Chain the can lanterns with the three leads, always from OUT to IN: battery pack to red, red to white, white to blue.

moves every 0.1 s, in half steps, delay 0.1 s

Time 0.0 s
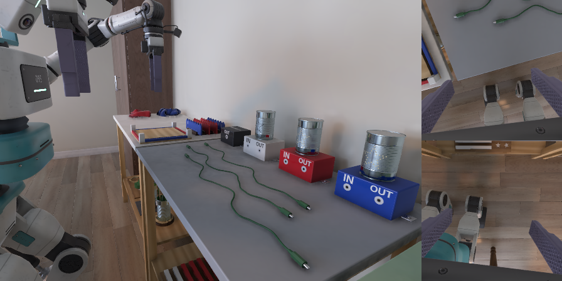C514 R427506379500600500533500405128e399447310 L449507468500600500533500406128e383453502

hold
B505500499
B516500498
B532500496
B545500495
B554500494
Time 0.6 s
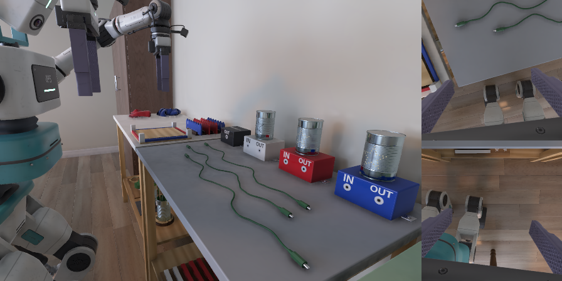C514 R438506382500600500532500405128e409447313 L461507471500600500532500405128e396453506

B557499493
B554499493
B546500494
B533500496
B518500498
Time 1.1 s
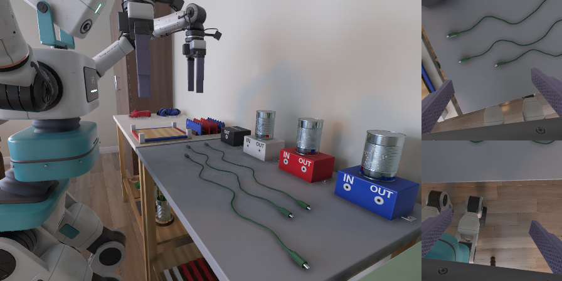C514 R464506388500600500529500404128e432447320 L488508477500600500530500405128e423453513

hold
hold
hold
hold
hold
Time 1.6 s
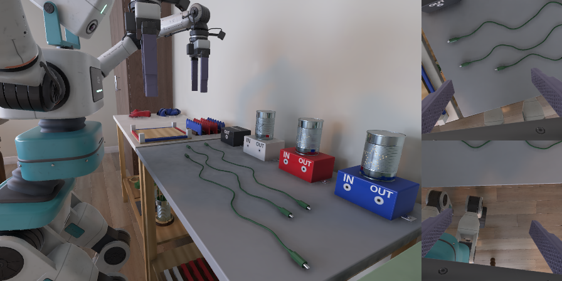C514 R464506389500600500529500404128e433447320 L489507477500600500530500405128e424453513

hold
hold
R502500499
R509500496503506497500
R520500491507516496500
R535498483513524493500
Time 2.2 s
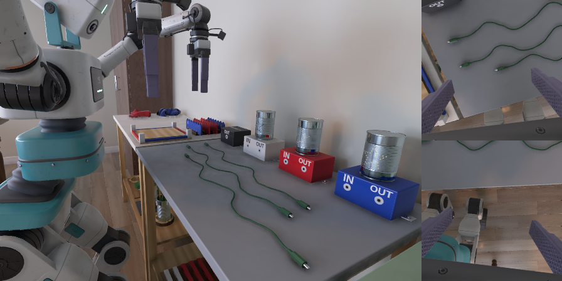C514 R466506388501600502526501404128e433448320 L489507477500600500530500405128e424453513

R549498475518534491500
R560500468524542490500
R569506462528550489500
R576512458531554492500e486568448
R580518459533556493500
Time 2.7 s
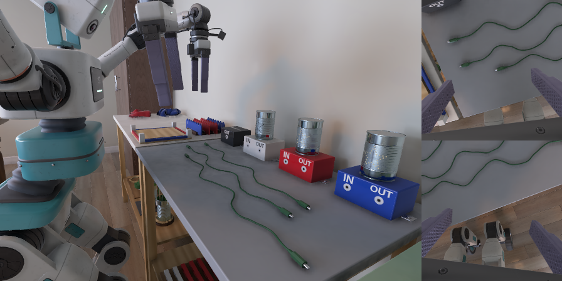C514 R483507378515596523485525404128e430464305 L489507477500600500530500405128e424453513

R583526460536558497500
R580536467539558500500
R579544477538554503500e511606470
R575550493536548505500e516598483
R568552509537544507500e525598492
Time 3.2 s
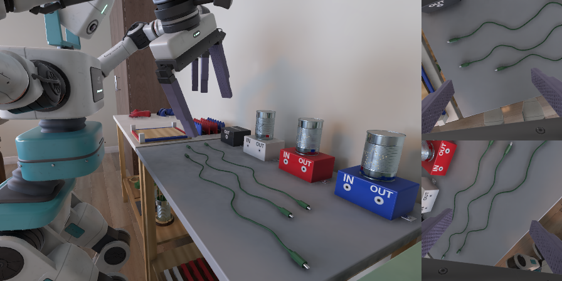C514 R504517371531584544442553438128e432491296 L489507477500600500530500405128e424453513

R562552523535538509500e533596506
R553548538532530510500e535586514
R545542544525524510500e534570518
R537534548523518509500e533560523
R529526546518514508500e528550522
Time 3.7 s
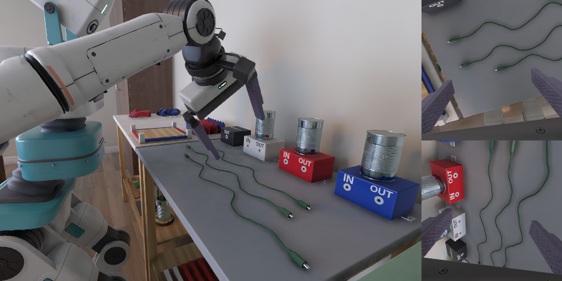C514 R518529381537573557424559473128e441513300 L489507477500600500530500405128e424453513

R521520540514510505500e524538521
R513512528509506502500
R506506515504504501500
hold
hold
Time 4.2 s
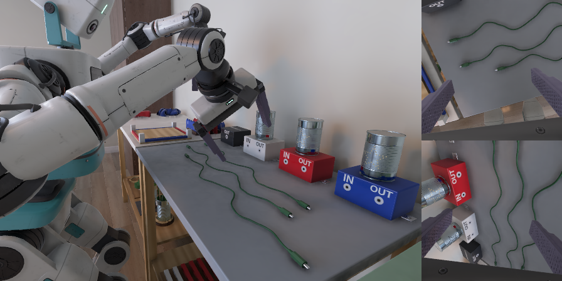C514 R521533387539570560421559482128e444519303 L489507477500600500530500405128e424453513

hold
hold
R506504498494498502460 L502506506502492499460
R514508496488498501460 L504514514505484497460
R521512494480498501460 L507524521509474494460
R525516493473496501500 L509530527511468493500
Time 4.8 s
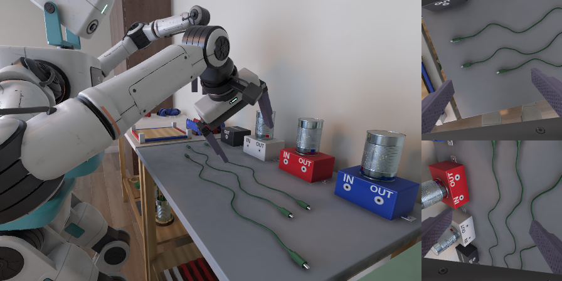C514 R524534386537575554421557476111e450521307 L490510479502600504540502409122e424453514

R533518493471496501460 L509538535511466493460
R539522492469496502466 L510546539511464493460
R541522491469496502500 L511548541511464493468
R541522491471496499500 L512548538511464493500
R541522491471498499500 L510548539511464493500e503502497
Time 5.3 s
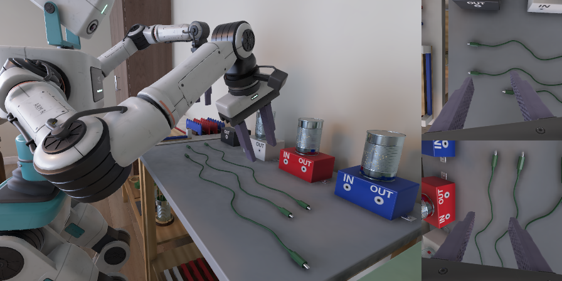C514 R534540384534588534422546458056e464521319 L493522490505599515569507428056e423454516

R541522491471498501500 L510550539511464493500e505502495
R539522492471496501500 L510548537511466493500
R539524490469496502500 L507550535511466493500e515518502
R539524490469496500500 L507550535513464493500e518526508
R539524492471496499500 L507552535513464493500e521534509
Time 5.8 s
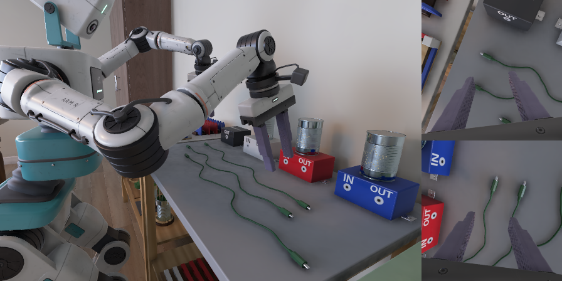C514 R545546381531595509423531444056e474518332 L495536500504596527589508456056e427458516

R539526492471496501500 L508552531511464493500e522536507
R537528490471496501500 L508554529510464491500e523532500
R535528491471496499500 L505556526511466493500e523536500
R531530492471496499500 L502554522511466493500e525540500
R525528492471496499500 L502548516511464493500e525536493
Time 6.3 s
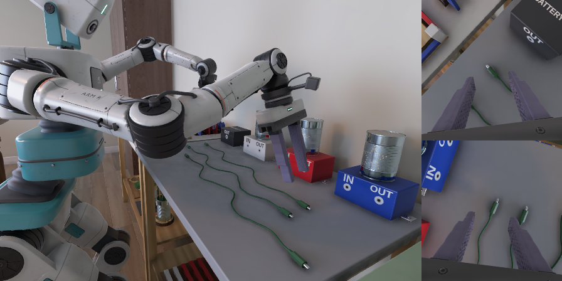C514 R555554379530594484425513435056e480515345 L497551507500593538599505489056e433468516

R516524492471496501500 L501540512513466493500e525538492
R511520493477496500500 L500532506511472493500
R505514497484498500500 L499522502505480495500
R501506498 L498510501503490497500
hold
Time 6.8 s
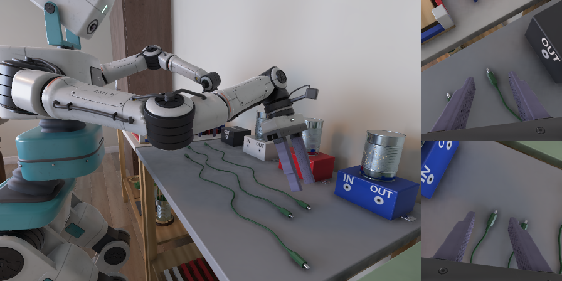C514 R557558378529590468426500432056e482515352 L496558509495590544599500512056e437474514

hold
hold
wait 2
R498502501
hold
hold
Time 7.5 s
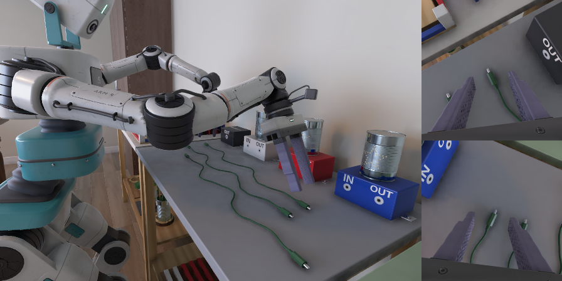C514 R557559378530590468426500432056e482515351 L496559509495590544599500511056e438474514

hold
R501516498500500500471 L501514504500500500471
R503530495 L500530508
R505540495 L500540508
R503538495 L500538506
R501532498 L499532504
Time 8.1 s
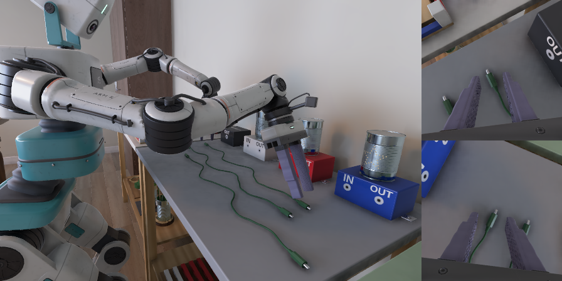C514 R558565377529590468426500432027e481518351 L496565510495590544599500512027e439478515

R501524498 L499524502498500501500e506522507
R500516500 L500516500e503522510
R500510500 L501508502500500500500e500514508
L500504500e501508504
R500502500
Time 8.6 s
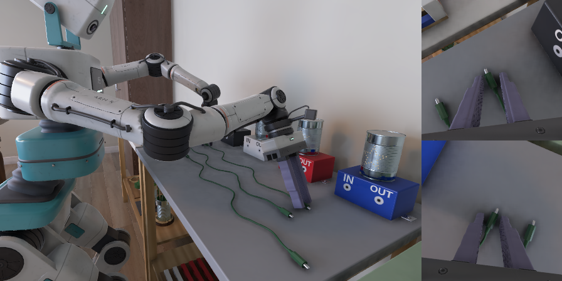C514 R558570376530590468426500432027e481520350 L496570511495590543599500512027e439482517

hold
R500502500500500500473 L500502500500500500473
hold
hold
hold
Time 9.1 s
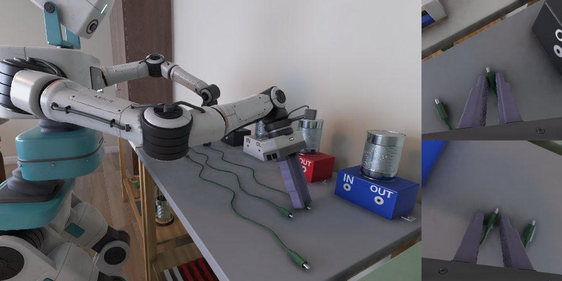C514 R558570376529590468426500432013e481520350 L496570511495590544599500512012e439482517

hold
hold
R501500502500498500500 L500500500500502500500
R501492504498492501500 L502498499500508500500
R502482506498484501500 L502492499500516500500
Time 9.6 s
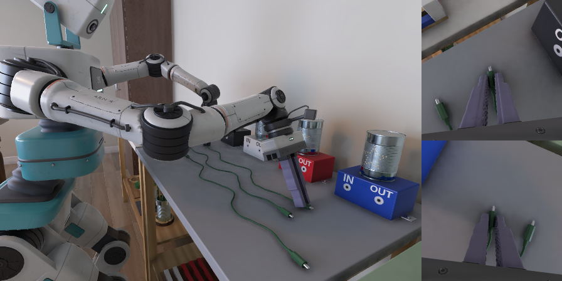C514 R558569377530590468428499430011e481519350 L496570511496590544600500509012e439482517

R500468508496474499500 L504486501500524500500
R498460517496464499500 L504482501500532500500
R494458533494462502500 L506478500500534500500
R490460548495462503500 L507472502500534500500
R489466561494462502500 L507472502498536501500
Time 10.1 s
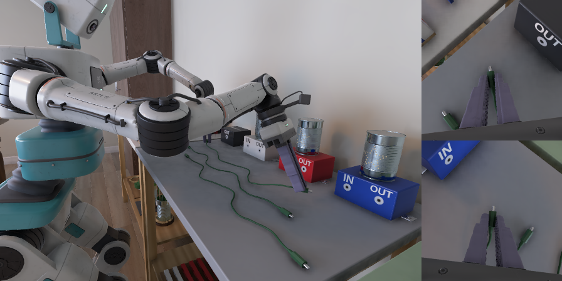C514 R557560382538589474450496414011e480517346 L498565511507590544599500484012e436478521

R486476566494462502500 L509472502500536500500
R487486568496462501500 L511474503500534500500
R487492569496462501500 L514478505501534502500
R488498571494462502500 L518484508500536500500
R489500571494462502500 L523490510500536500500
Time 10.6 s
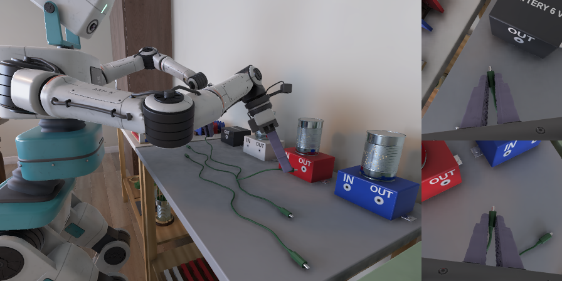C514 R553556402545588486487490401011e482514351 L501558512522590538586500449012e429473528

R491504570496462501500 L524498512500534500500
R493510570496462501500 L525508510500534500500
R495514569496464501500 L523514509500536500500
R499516568496462501500 L521516509499536498500
R507520558496462499500 L518516508499536498500
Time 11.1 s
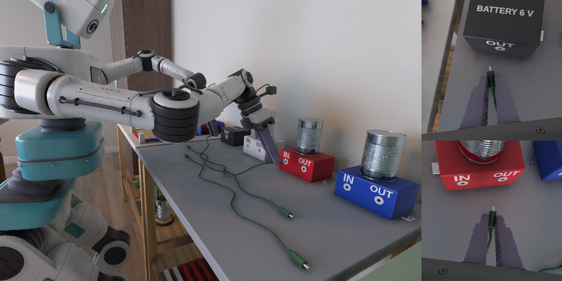C514 R552558421547588498523486404011e483514359 L508560515533590528564500424012e425476534

R510520547496464499500 L516514504500534500500
R512518532496470501500 L513508501500526500500
R513514517498478501500 L509504502500518500500
R508506508500488500500 L504504501500510500500e495498503
L500502500500504500500
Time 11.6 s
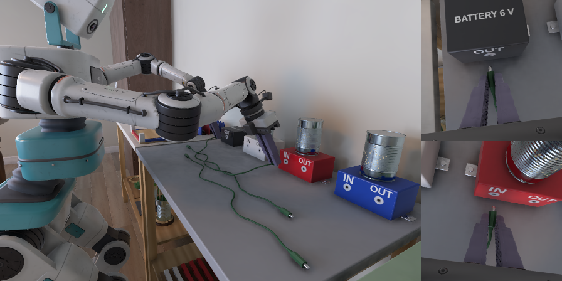C514 R555563429546589507545483412011e484514362 L511562516539590520546500411012e422479538

R500500500
hold
R500500500 L502500501
R505500503498500501500 L512500505
R508498506 L520500507
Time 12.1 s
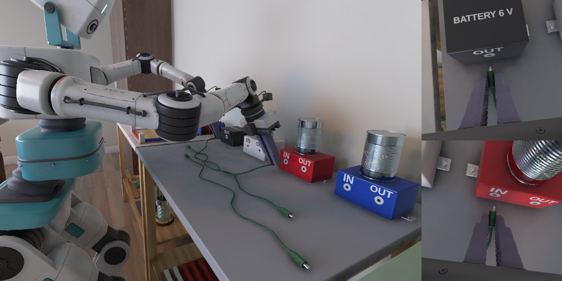C514 R555562429546589506546483413011e484514363 L512562516539590520546500411012e423479537

R510498508 L520500507
R512500507 L518500508
R512500505 L519498510
R510500506 L520498511
R510500506 L522498513
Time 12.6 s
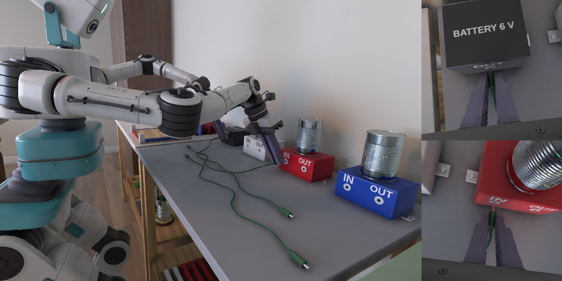C514 R558562431546589506546483413011e484513366 L516562518538590520546500411012e425480536

R512500505 L526498514
R515500509 L524498512
R517502510
R522502513 L512498507
R526502514 L507498504
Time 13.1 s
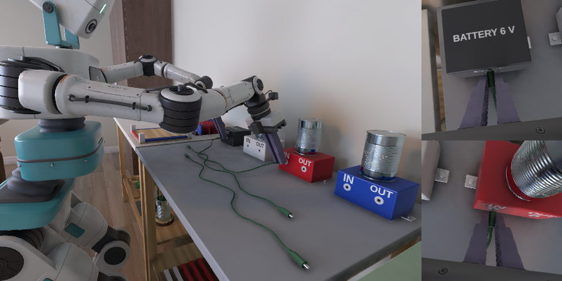C514 R561562432544589505545483413011e484512371 L517562519537591520546501411012e427481535

L505498503
L502498499
R504498501 L498498499
R495498495 L495498497
R493498496 L495498497500500500500
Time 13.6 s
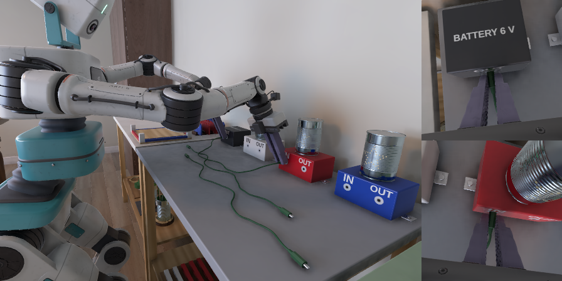C514 R561562432545589506545483413011e484512370 L517562519539590520546500411012e425481536

hold
R493498498
hold
R493498498499502502516 L496498499500500500516
hold
hold
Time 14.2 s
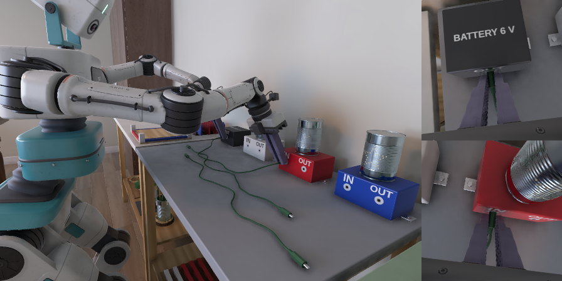C514 R561563432546589506545483412011e484512370 L517562519539590520546500411022e425481536

hold
R498500499500500500500
hold
R499500498
R499492496 L498494499
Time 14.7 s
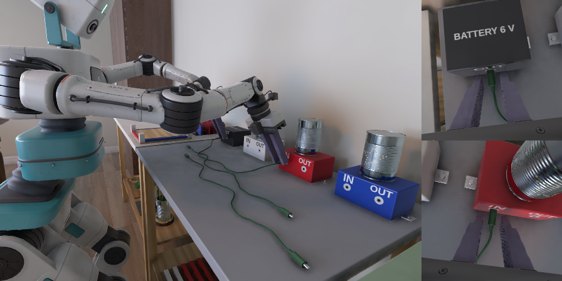C514 R560562432546589506545483412027e484512369 L517562518539590520546500411028e425480536

R497482495 L495486497
R492472484502508499500e501498487 L491478496500492500500
R489470472502516499500 L486474493500484500500
R486474454504526499500 L476472488500474500500
R484476440504534499528 L467474484500466500528
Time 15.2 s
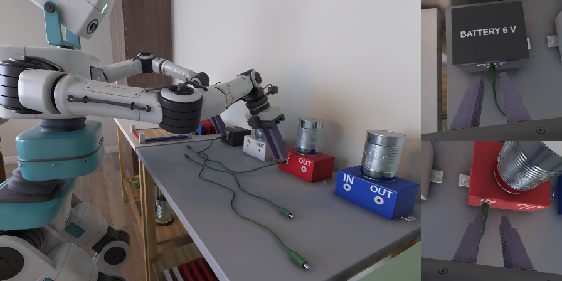C514 R558556426547588502535484408027e484511364 L513557517537590524556500417028e424476535

R482482432504536501500 L462478481501462502500
R482488432506536500500 L459484478501464502500e506472476
R482494432506536500500 L457490476500464500500
R484498430504536499500 L455494477500462500500
R484500430504538499500 L455498477500462500500
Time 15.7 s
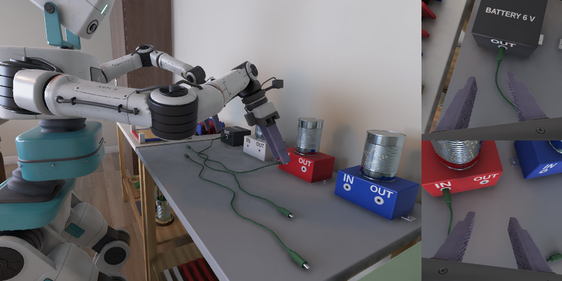C514 R553553407546588491501489401055e483512352 L502553511526590536581500441056e426470529

R484502430504538501500 L457500476500464500500
R484502430506536500500 L456504474500464500500
R482506430506536498500 L456506474500464500500
R482508430504536499500 L454508473499464502500
R484508430504536501500 L454508475499462502500
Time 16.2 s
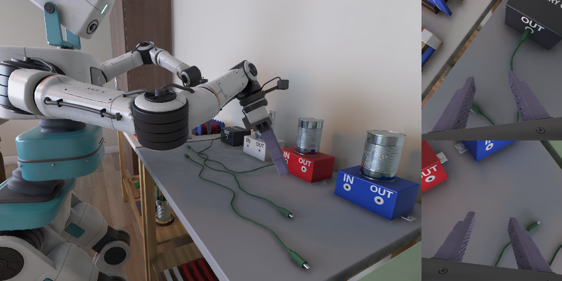C514 R548554388542588480467494406055e479513342 L489553504512590542596500472056e429468524

R484512432504536501500 L456512474500462500500
R485514434504538501500 L458514474500464500500e513496478
R485512442506538498500 L461514479500464500500
R487512452506536498500 L469512483500464500500
R491514465504528499500e495498487 L478514487500470500500
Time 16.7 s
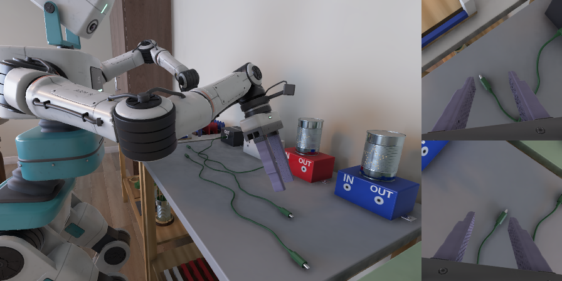C514 R544557372534590472437499423055e476515334 L478557498497590544600500506056e432468519

R494512479502520499500e498492492 L486512493500480500500
R497506490500510500500e499498498 L493506498500490500500
R499502496
hold
L500500500
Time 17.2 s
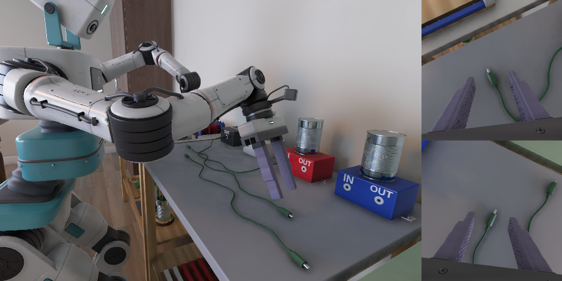C514 R543559369531590469430500429055e475514333 L477558497493590544599500516056e433469518

R500502500500500500471 L500502500498500501471
R501514498 L499516504
R503528497 L500530508
R505538497 L498538509
R503540497 L500538506
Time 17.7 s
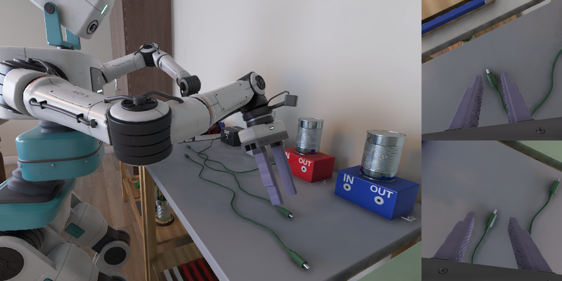C514 R544564368531590469430500429037e475516333 L476564499493590543599500516027e434472519

R501532498 L499534504
R501524498 L501526502
R500516500 L500516500
R500508500 L500508500
R500502500
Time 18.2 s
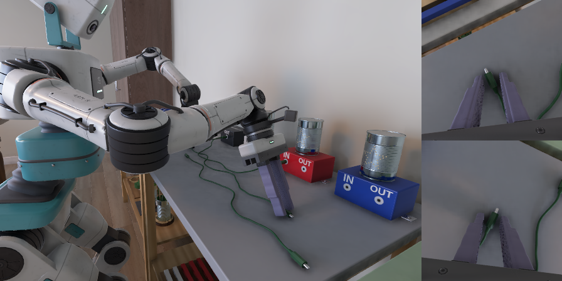C514 R544570368531590469430500429026e474518332 L476570499493590543599500516027e435475519

hold
R500502500501500502473 L500502500500500500473
hold
R500502500500500500500
hold
hold
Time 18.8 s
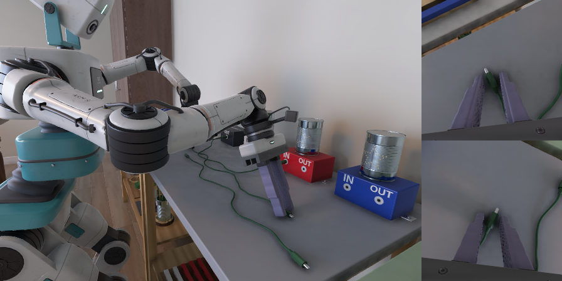C514 R544570368531590469430500429012e474518332 L476570499493590543599500516013e435475519

hold
R502498501500496500500 L502496499500504500500
R502488501498488501500 L502486499500512500500
R503474503494480502500 L508472498500522500500
R504464509490470501500 L515462494500530500500
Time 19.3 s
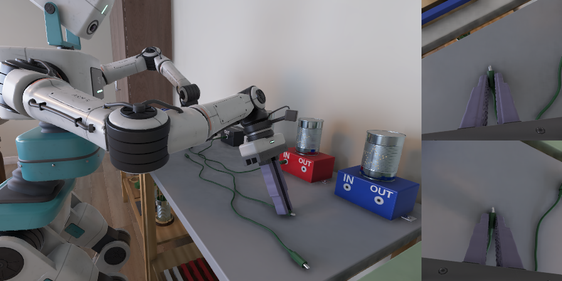C514 R544568368533590470434499425011e474517331 L477568499496590544600500510012e434473520

R507460521490464501500 L529458486500534500500e492474492
R511458534490464501500 L544458478501536502500e500478484
R514462548490464503500 L557464473500536500500e507488478
R518470555488464501500 L562474469500536500500
R519482559488464501500 L566482466500538500500
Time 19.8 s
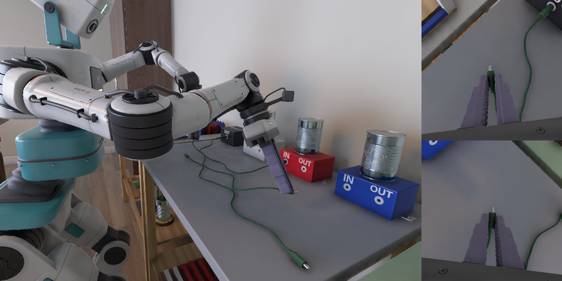C514 R547558376541587473462490408011e477513336 L488558494509590543597501477012e434469515

R520488561490464501500 L570490465499538498500
R522494562490464501500 L570496467499538498500
R522500562490464501500 L570500467499536498500
R522504562490464501500 L571504469499536498500
R524510562490464501500 L571508469500538500500
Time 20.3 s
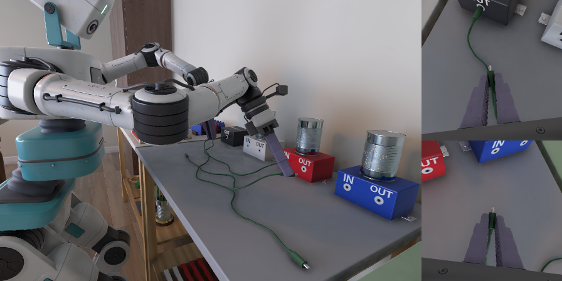C514 R553556393548585479495479402011e481511346 L506556484523590537584500445012e439473509

R526514561490464501500 L569512472500538500500
R528516559490462501500 L570516476499536498500
R528516551490462501500 L565518481499536498500
R525518541490464501500 L555518488499538498500
R520516530492468502500 L542518493499534498500
